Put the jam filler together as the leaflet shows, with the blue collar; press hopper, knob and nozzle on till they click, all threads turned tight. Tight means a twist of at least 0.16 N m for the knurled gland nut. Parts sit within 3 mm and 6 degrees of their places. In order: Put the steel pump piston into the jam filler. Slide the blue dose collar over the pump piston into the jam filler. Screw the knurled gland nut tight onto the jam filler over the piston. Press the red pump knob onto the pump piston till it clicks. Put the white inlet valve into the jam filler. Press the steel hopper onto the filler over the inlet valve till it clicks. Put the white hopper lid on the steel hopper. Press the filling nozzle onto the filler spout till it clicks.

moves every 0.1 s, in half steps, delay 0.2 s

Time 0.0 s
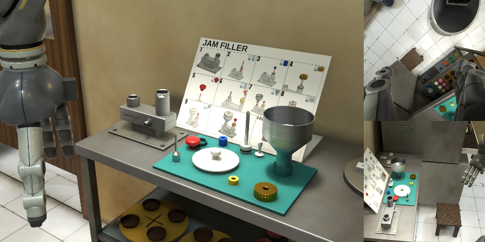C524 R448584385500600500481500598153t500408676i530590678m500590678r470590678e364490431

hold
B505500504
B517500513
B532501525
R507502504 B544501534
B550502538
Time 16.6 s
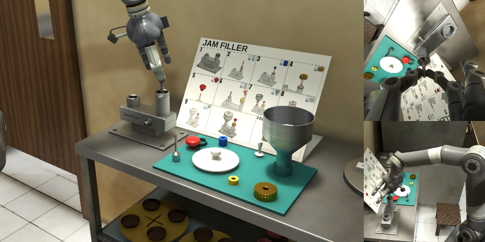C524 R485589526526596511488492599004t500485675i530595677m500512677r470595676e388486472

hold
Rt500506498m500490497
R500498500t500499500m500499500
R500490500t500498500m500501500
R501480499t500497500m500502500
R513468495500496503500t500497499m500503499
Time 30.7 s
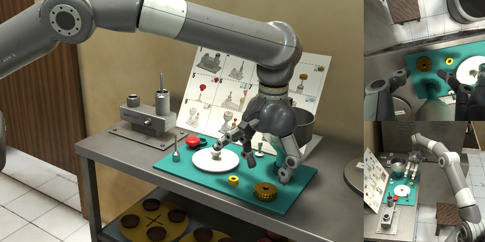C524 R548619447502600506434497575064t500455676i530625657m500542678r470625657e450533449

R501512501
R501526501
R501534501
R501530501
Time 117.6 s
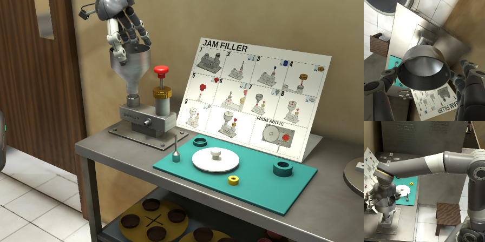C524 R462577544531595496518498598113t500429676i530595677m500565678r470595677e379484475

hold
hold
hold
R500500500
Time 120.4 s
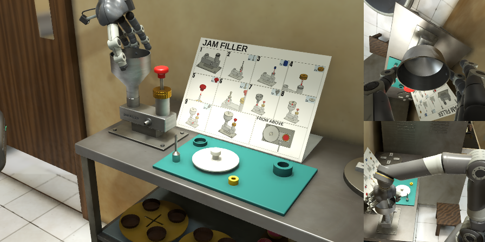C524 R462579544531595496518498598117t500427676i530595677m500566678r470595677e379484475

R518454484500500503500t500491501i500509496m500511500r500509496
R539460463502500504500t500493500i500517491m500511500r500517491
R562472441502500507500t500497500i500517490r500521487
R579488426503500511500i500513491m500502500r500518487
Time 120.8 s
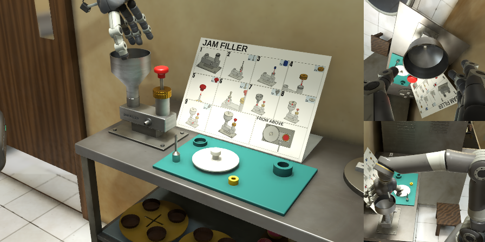C524 R467569540530595497518498598134t500419676i530604673m500576678r470603673e378484474

R587498420505502513500i500511492
R588506415503502514500i500511491r500508493
R588512415503500514500i500508493r500505496
R590518417505500513500
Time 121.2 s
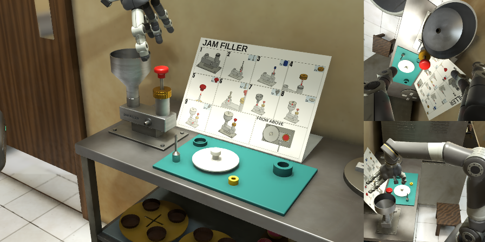C524 R485568522520598499519497598136t500419676i530621661m500579678r470621660e387485474

R588522418505502513500i500505496
R585528418503502511500
R583532421503502511500i500503497
R573534429505502510500
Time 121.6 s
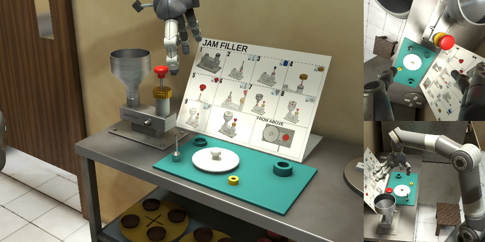C524 R505573504510599502519496598136t500420676i530624658m500579678r470625657e405491473

R565536438503500508500e571538478
R551538450502500504500
R541540461500500503500
R523538478500500503500
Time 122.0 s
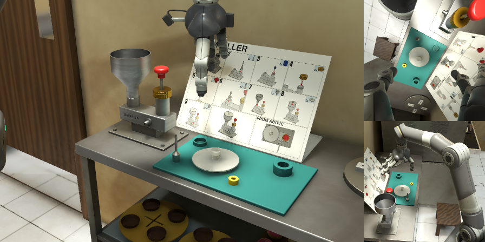C524 R519581490502600505520495598136t500420676i530624657m500579678r470624657e421500469

R512534490
R504524496
R501514499
R500508500
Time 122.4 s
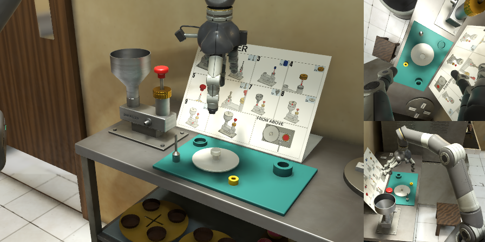C524 R523588486501600505520495598136t500420676i530624657m500579678r470624657e426503468

hold
hold
R500500500
hold
hold
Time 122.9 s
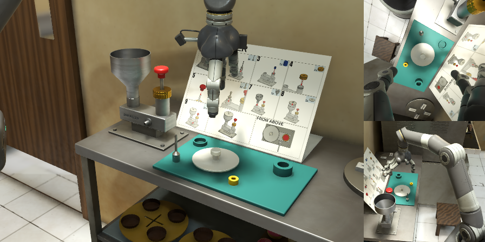C524 R523590486501600505520495598136t500420676i530624657m500579678r470624657e426503468

R500512500t500504500m500496500
R499524501t500511500m500488500
R499530501m500488500
R500530500t500508500m500488500
R500530500t500505500m500488500
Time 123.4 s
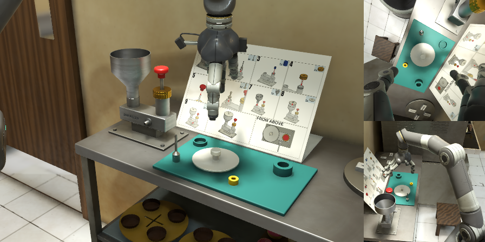C524 R523593487501600505520495598122t500426676i530624657m500571678r470624657e427504468

R500530500t500505500m500488500
R500530500t500507499m500488500
R500530500501502499500t500508499m500488500
R500530500t500509500m500488500
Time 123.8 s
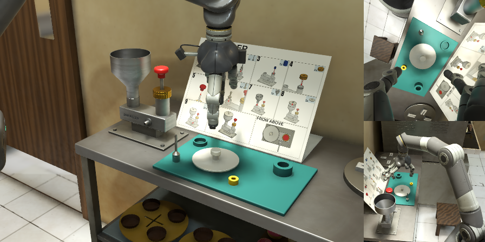C524 R523600487501600505520495598101t500433676i530624657m500556678r470624657e428505468

R499530501t500509500m500488500
R500530500t500509500m500488500
R500530500t500509500m500488500
R500530500t500510500m500495500
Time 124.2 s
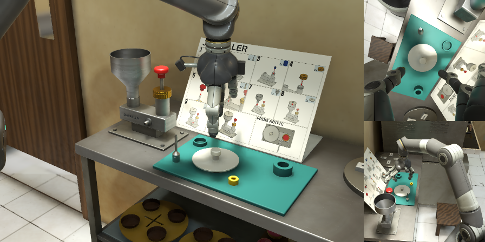C524 R523607487501600506521494598076t500443676i530624657m500542678r470624657e430506468

R500530500t500512500m500495500
R500530500t500512500m500496500
R500530500t500512500m500497500
R499530501t500504500
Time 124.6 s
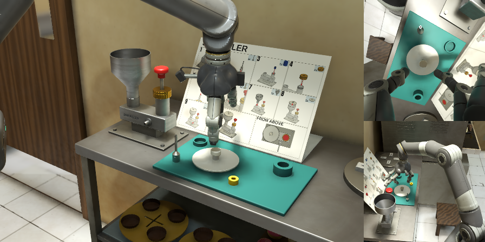C524 R523614487502600506521494598056t500454676i530624657m500533678r470624657e432508468

R500528500t500506498i500498502m500489497r500499501
R500522500t500504500i500501500m500499500r500500499
R500516500t500505500
R500510500t500501500m500504501
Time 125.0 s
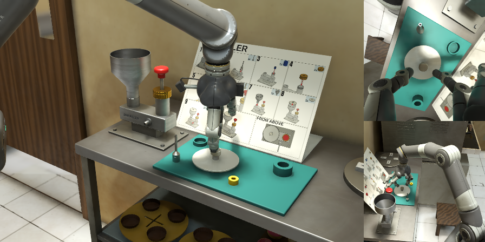C524 R523620487501600505521494598040t500463675i530624658m500526677r470624658e434510468

R500506500t500502500m500503500r500503497
Rt500502500r500503497
Rm500501500r500503497
hold
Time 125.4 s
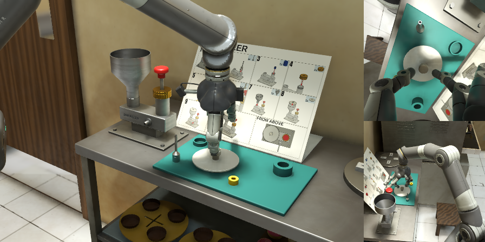C524 R523622487502600506521494598041t500466676i530624658m500530678r470620661e434511468

Rr500506495
R499502499t500503500m500497500
R499514499500498503500t500504500m500496500
R499526499t500504500m500496500
R501526499t500504500m500496500
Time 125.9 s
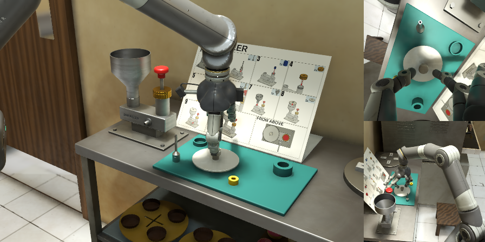C524 R523623487501600506521494598038t500468675i530624658m500529678r470623659e435511468

R500516500t500504500m500496500
Rt500504500m500496500
R500502500t500504500m500496500
R500500500t500504500m500496500
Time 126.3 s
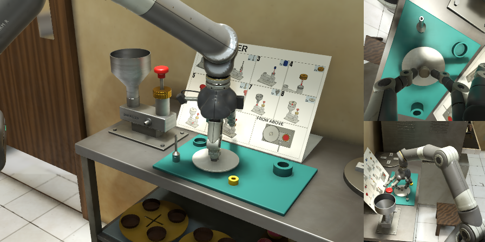C524 R523628487500600506520494598028t500473675i530624658m500524678r470624657e436513468

Rt500502500m500497499
Rt500507498i500498502m500489496r500497502
Rt500512495i500494505m500481492r500493506
Rt500513495i500490508m500479492r500493506
Rt500514495m500479492r500492506
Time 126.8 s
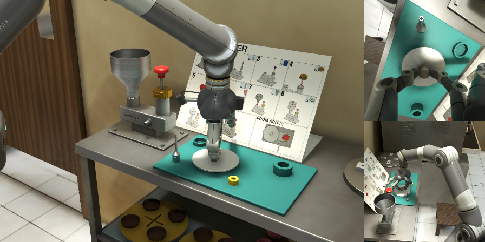C524 R523628487500600506520494598023t500476675i530622660m500522677r470621660e436513468

Ri500492506r500492506
Ri500492505r500492506
Ri500492505r500492505
Ri500492505r500493505
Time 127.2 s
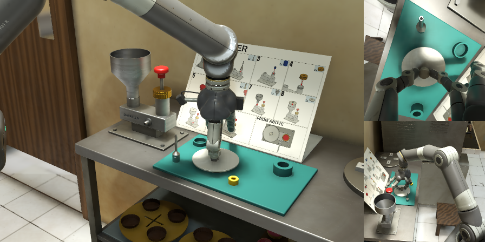C524 R523628487500600506520494598022t500476675i530611668m500521677r470612667e436513468

R500496500i500492505
R500484500r500497502
R500468500r500501499
R496448502
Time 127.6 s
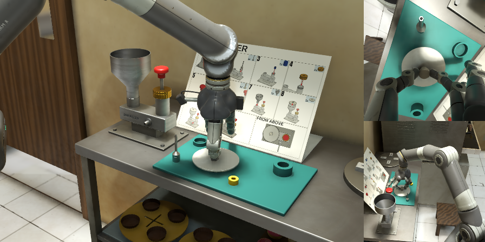C524 R523626487500600506520494598022t500476675i530601674m500521677r470605672e436512468

R493428505r500501499
R486410512r500497501
R480400519
R470396530r500495502
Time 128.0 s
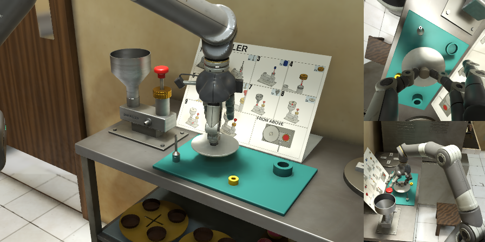C524 R521611488501600506520494598022t500476675i530600675m500521677r470605672e430506468

R461396540500500500500r500494503
R451400548r500494503
R444406552r500494503
R439414558499498501500
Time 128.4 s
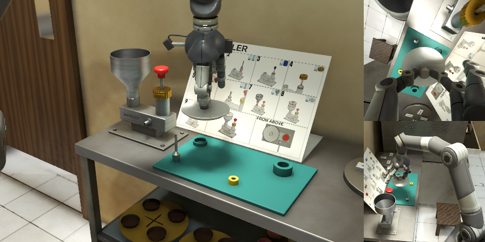C524 R513588496502600506520494598022t500476675i530600675m500521677r470598675e418498470

R435420562
R431426567
R428432570
R424440574
